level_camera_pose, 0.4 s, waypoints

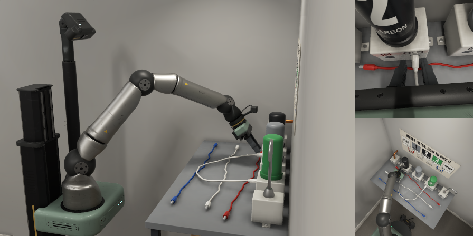R 325 526 1556, 58 80 -16, -26 0 -96, 26. Base. Camera 593, 0 25 97, 100 0 0
R581631639558580484474500404026 B500500500

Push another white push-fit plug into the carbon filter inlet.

R577626649560580503507499400026
